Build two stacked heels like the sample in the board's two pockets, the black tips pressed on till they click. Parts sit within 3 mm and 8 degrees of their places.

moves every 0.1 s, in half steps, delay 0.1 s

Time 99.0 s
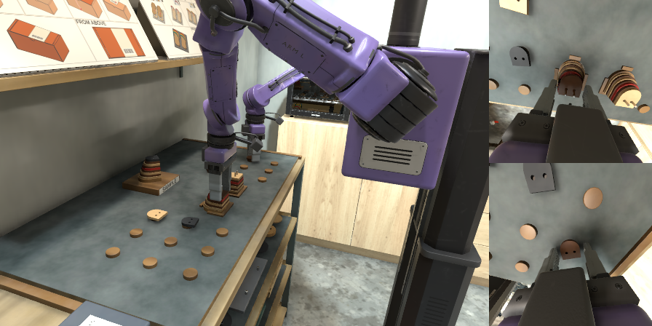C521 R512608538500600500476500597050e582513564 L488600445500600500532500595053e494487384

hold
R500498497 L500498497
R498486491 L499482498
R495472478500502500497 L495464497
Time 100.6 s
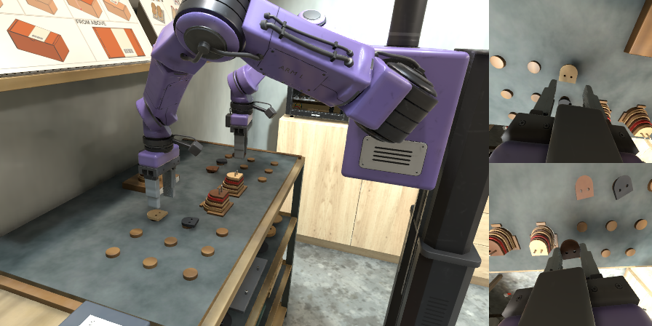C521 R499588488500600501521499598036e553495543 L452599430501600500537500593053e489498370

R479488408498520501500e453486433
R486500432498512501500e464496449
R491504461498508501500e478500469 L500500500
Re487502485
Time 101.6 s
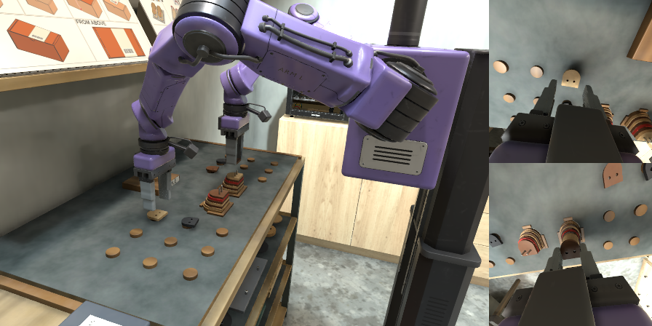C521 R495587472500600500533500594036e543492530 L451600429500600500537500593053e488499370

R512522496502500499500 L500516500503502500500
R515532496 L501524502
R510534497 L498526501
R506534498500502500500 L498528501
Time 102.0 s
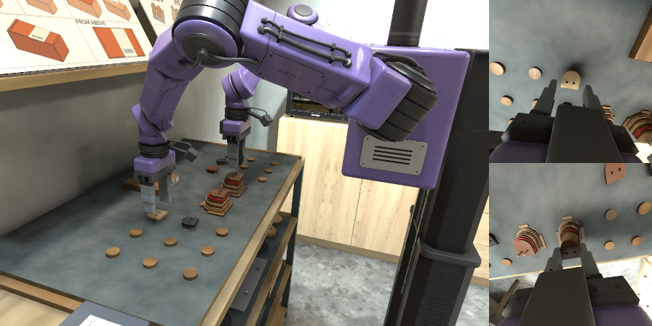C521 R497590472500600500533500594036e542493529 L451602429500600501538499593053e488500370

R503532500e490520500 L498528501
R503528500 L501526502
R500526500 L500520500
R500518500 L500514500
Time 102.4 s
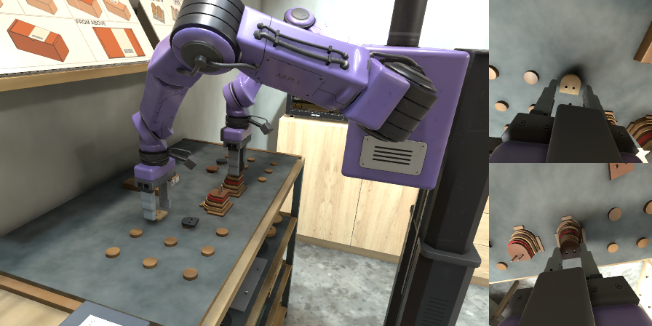C521 R497595472500600500534500594036e540495529 L451607430500600501538499593053e487502371

hold
hold
hold
R500500500500500500511 L500500500500500500484
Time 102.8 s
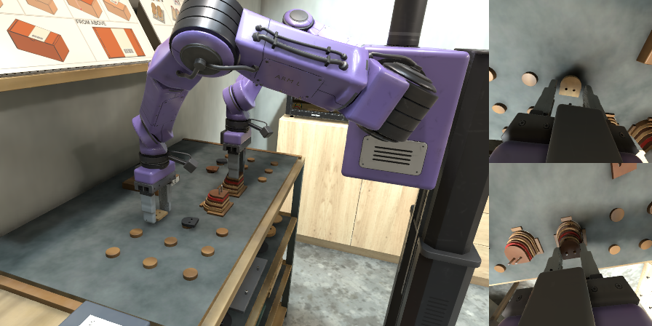C521 R497597472500600500534500594036e539497529 L451608430500600501538499593053e486503372

hold
hold
hold
R500498500 L503498500
R500484503 L507486502500500500497
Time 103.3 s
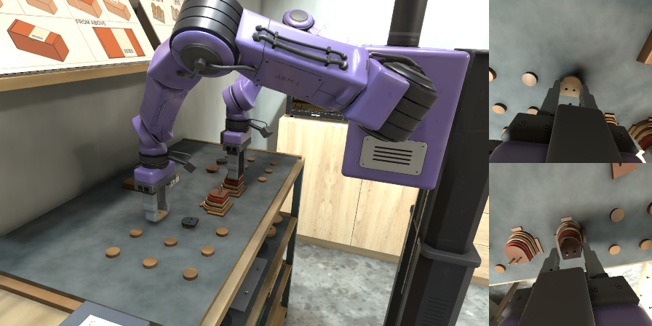C521 R497597472500600500534500594047e539497528 L451608430500600501538499593039e486503372

R495468509500498500503 L515472506
R483460532500494500500 L537458517e512468496
R468464559500492500500 L560448529500498500500e516456500
R453480588500488500500 L583444541e521448506
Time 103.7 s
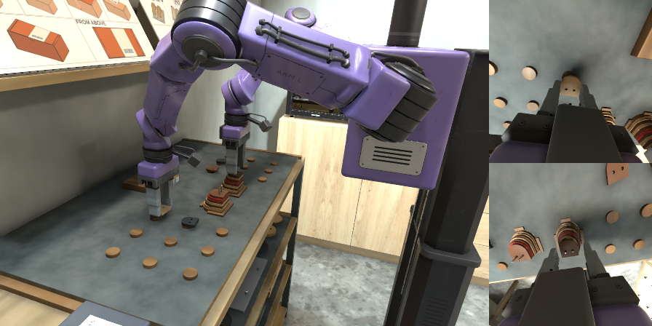C521 R496593474500600500533500595050e541495530 L454604431500600501538499593039e487501371

R445498607500486500500 L596442548500496500500e524442514
R440516616500482500500 L605444549499496498500e528440521
R440526616500482500500 L607446549499496498500e530442527
R444532608500484500500 L601450544499496498500e528446528
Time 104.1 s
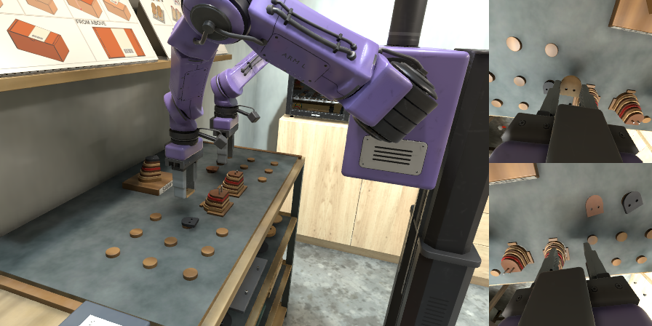C521 R487592490500600500525500597050e545498537 L469595438500600501536499593039e491492373

R451536595501486502500 L591456542e527454527
R461536573501490502500 L573466533e522464524
R474534550 L556476527500498500500e515476519
R484524528500496500500 L534486516e510486512
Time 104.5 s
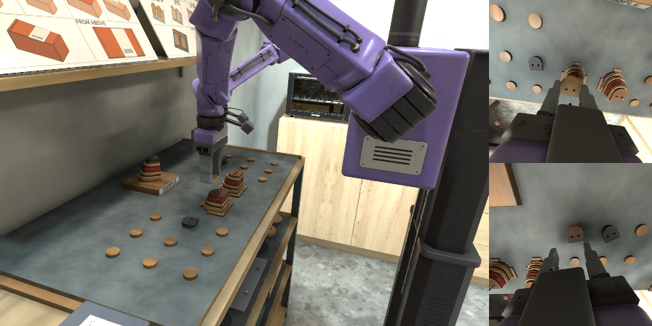C521 R480598505500600500518500598050e546505542 L482588444499600500535500594039e495484377

R493514514 Le505494506
hold
hold
hold
hold
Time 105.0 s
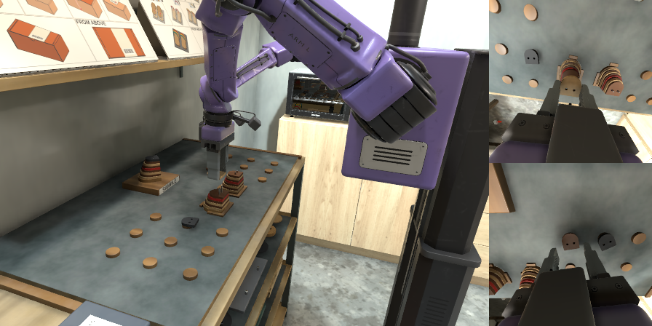C521 R478600507500600500516500599050e545508542 L486587446499600500534500594039e497482379

hold
R500506500 L507510496
R498512501503500500500 L515522493500498497500
R498516501 L518532493
R498518501 L512534496
R498520501 L506534498
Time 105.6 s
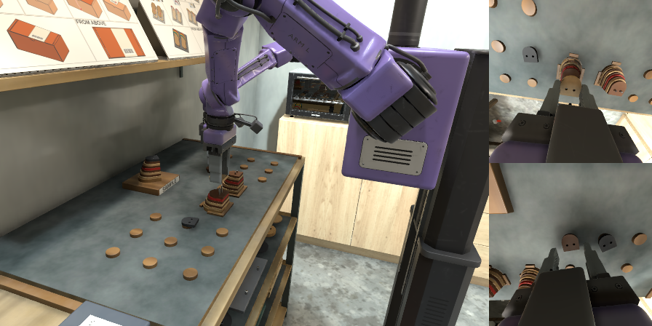C521 R478601508500600501516499599050e545509542 L487589445500600500533499594039e496483379

R498522501 L502532499
R498522501 L500532500
R500522500 L500530500
R500520500 L501526502
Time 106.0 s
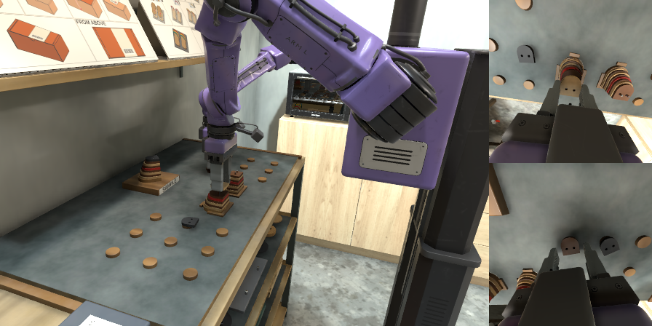C521 R478605508500600501517499599050e544511541 L488595445501600500533499594039e495485382

R500516500 L500518500
R499512498 L500510500
L502506499
hold
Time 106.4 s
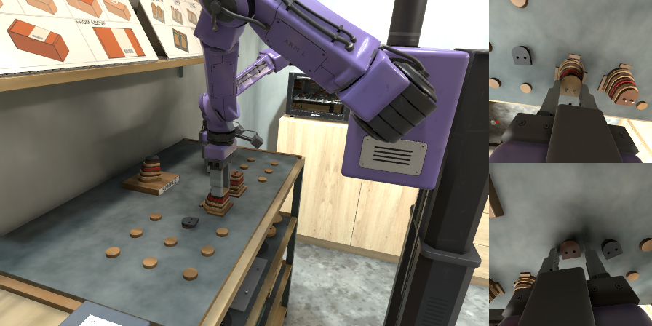C521 R478608508500600501517499599050e543511541 L488598445501600500533499594039e494486383

hold
hold
R501500502500500500484 L500500500498500501511
hold
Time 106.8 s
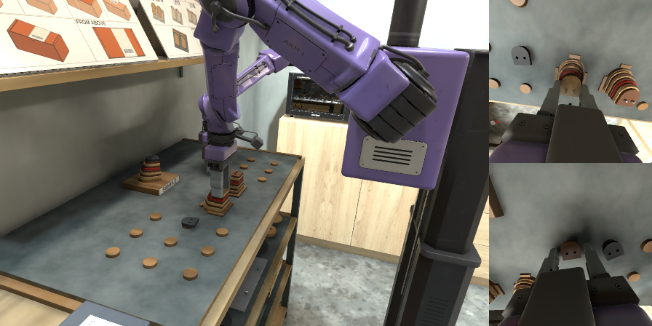C521 R478608508500600501517499599050e543512541 L488598445501600501533499594039e494486383

hold
R500500500500500500497
R500498497 L500496500
R501486492e504498505 L499482498e500496484
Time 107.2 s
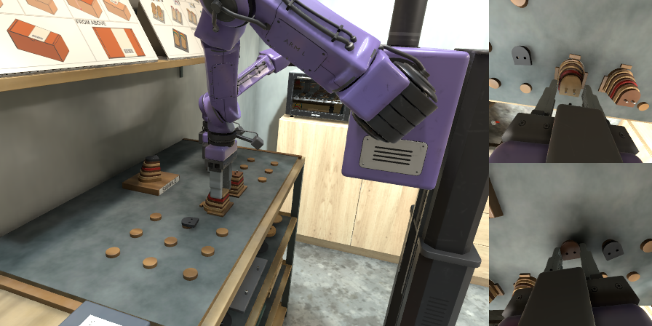C521 R478608508500600501517499599036e543512541 L488599445500600500533500594050e495486384

R503472482500502500500 L498464494
R507460455500504500500 L486446473502496499500
R512456426500506500500 L473440447500494500500
R513454399500508500500 L455458416500490500500e515486408
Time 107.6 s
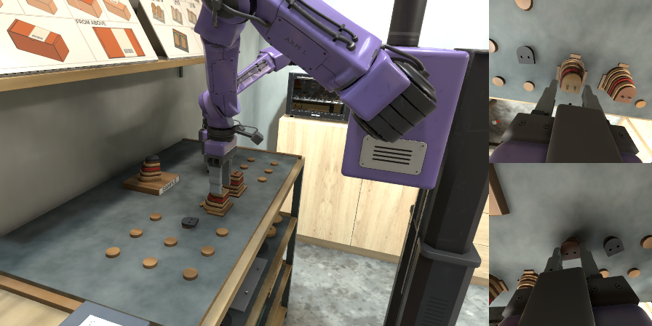C521 R478605505500600501517499598036e543510541 L487594444500600500533500594050e495484381

R516454384500508500500 L441486393500488500500e509502400
R517454375500510500500e473464445 L434514381500486500500e504518401
R517454372500512500500e472464437 L433532379499486498497e502526408
R519456371500512500500e473468432 L439538387499488498500e504530419
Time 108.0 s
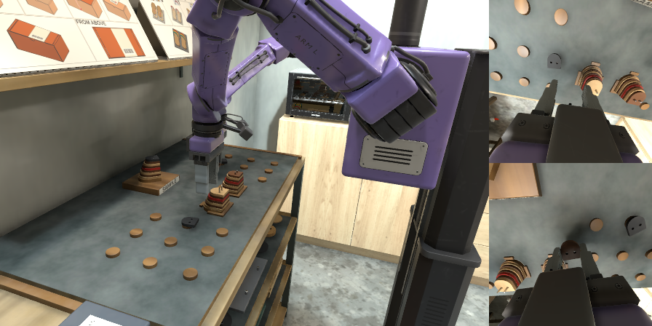C521 R480598489500600501522499598036e540504534 L479590430500600501527499596050e497483365

R519456371500512500500e473468426 L446538399500490500500e504530432
R520458370500512500500e475470422 L456530417e505526447
R519460371500512500500 L465524438498496501500e504520461
R518466380497510500500 L478514461
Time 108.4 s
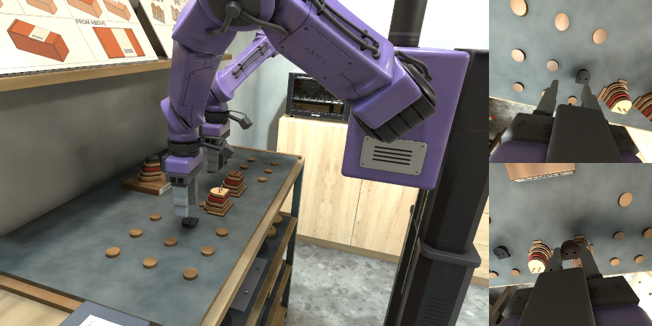C521 R483591468500600501528499596036e535499522 L470596413501600501522499598047e497488353

R515474392497508500500 L489508480498498501500
R513488415
R511500437500504500500
R507504461
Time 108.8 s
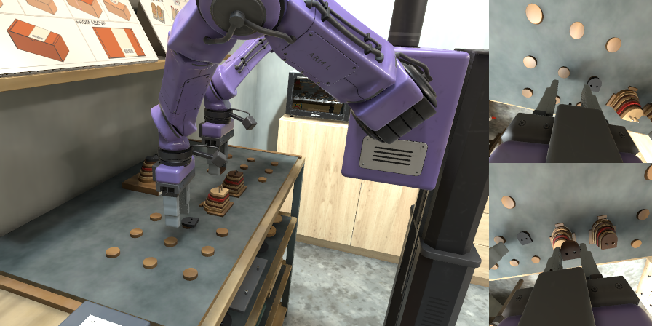C521 R485586450500600501533499594036e532496510 L467597408500600500520500598047e498490350

hold
R501502494
hold
hold
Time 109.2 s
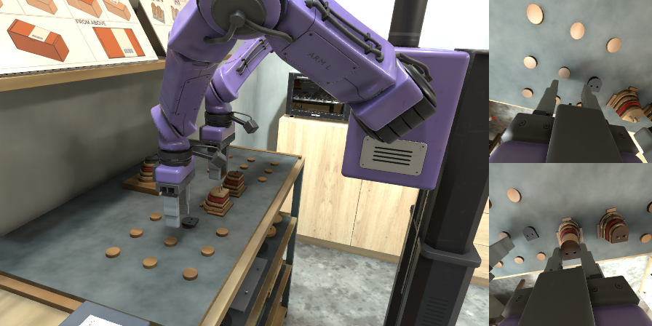C521 R486587445500600501534499594036e531496506 L467598408500600500520500598047e498490351

hold
hold
R506510498498498501500
R511522494
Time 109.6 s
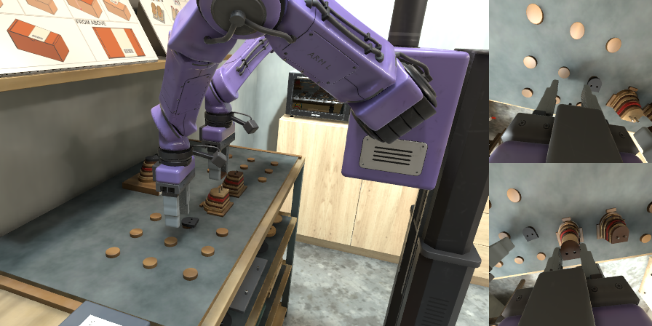C521 R486587446500600501534499594036e531496506 L467597408500600500520500598047e498490351

R512532496497498500500e493518504
R507536496e491522502
R504534499e491522502
R502532499500498500500
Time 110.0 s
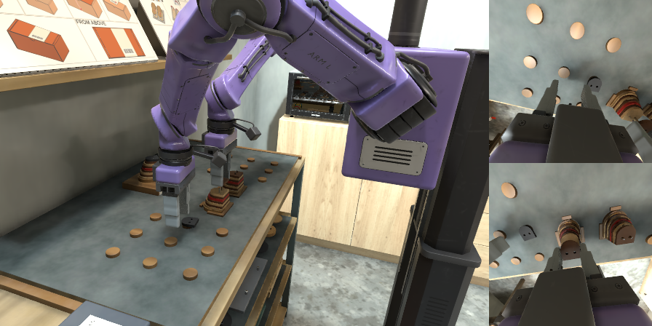C521 R488592445500600500533500594036e530498506 L467597408500600500520500598047e498490351

R500528500
R500526500
R500518500
R500512500500500500511
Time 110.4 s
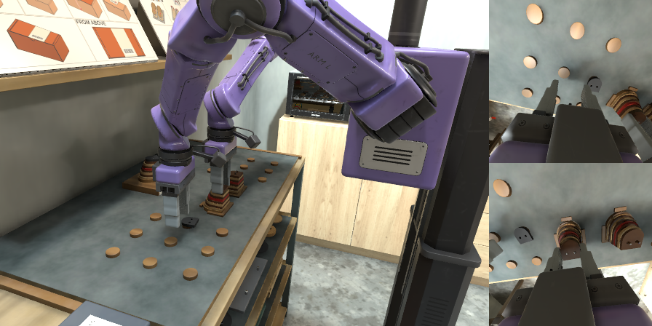C521 R488596445500600500532500595036e529500506 L467597408500600500520500598047e498490351

hold
hold
hold
R501496502 L501498502
R501482502 L503498510
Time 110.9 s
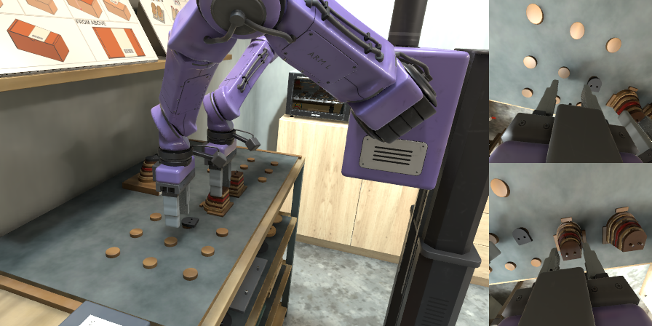C521 R487597445500600500532500595047e529501505 L467597408500600500520500598047e498490351

R501466507500498500500 L508498522
R499448527500494500500e517474533 L514498540
R497440554500490500500e524470555 L519498554
R497448588500486500500e532478580 L521502563
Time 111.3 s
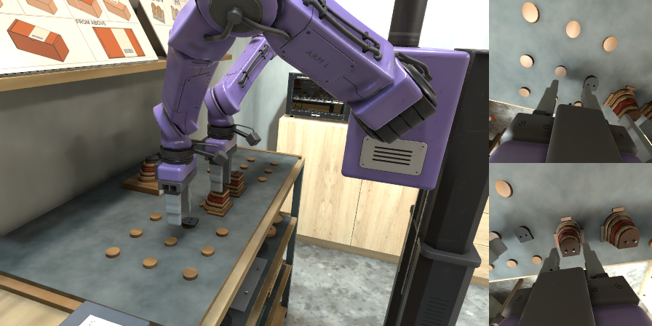C521 R488593446500600500531500595047e530499507 L468597411500600500520500598047e497489353

R496466615500482500500e537486593 L521506563
R497490629500478500500e540502599 L518514550
R495504633500476500500e541512598 L511516535
R496514635500476500500e543520594 L505514519
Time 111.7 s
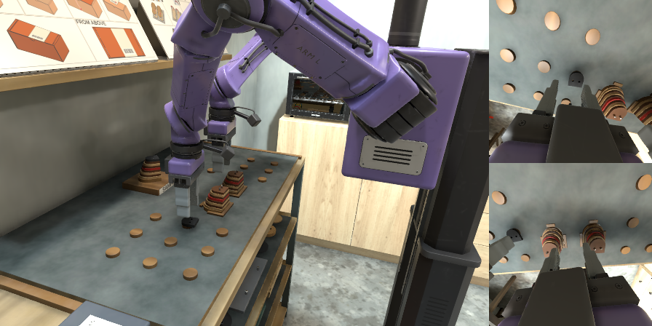C521 R487587461500600500523501597047e535496520 L471598420500600500520500598047e495488361

R495518633500474500500e545526590
R496522635502474499500e547528583
R495522636502474499500e548532577
R495522636502474499500e551530572
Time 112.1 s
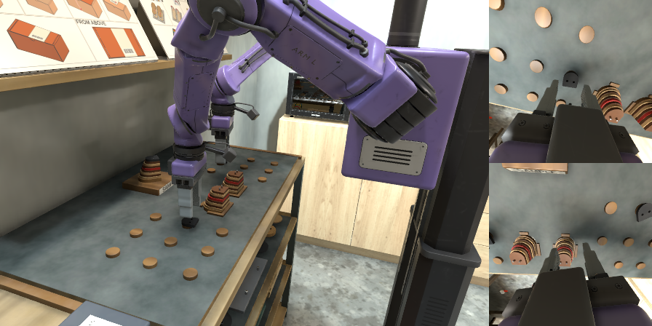C521 R486589482500600499509501600047e543500535 L472600423500600500520500598047e494489364

R495522636500474500500e553532568
R496526635500476500500e549536560
R496526635501478502500e549534553
R497528623503480500500e541534544
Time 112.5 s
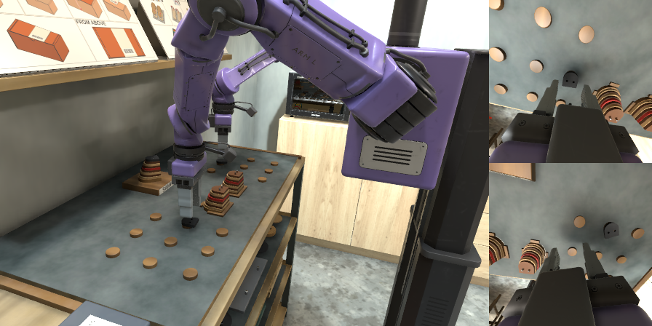C521 R485593504500600499495501600047e551505546 L472600423500600500520500598047e494489364

R497528611503484500500
R497530585502488499500
R497530559500492500500
R499522534
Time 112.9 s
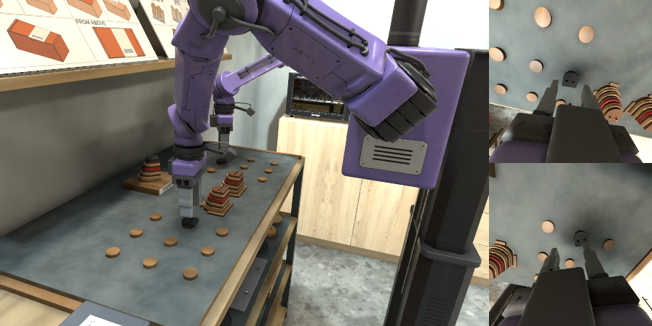C521 R485597522500600500485500599047e557510552 L472600423500600500520500598047e494489364

hold
R499504506
hold
hold
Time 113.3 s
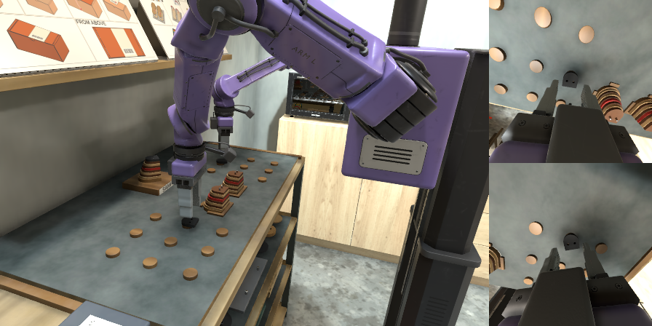C521 R485600526500600499483500599047e558512553 L472600423500600500520500598047e494489364

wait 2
L500512500
L502524499
L502536499
L500540500
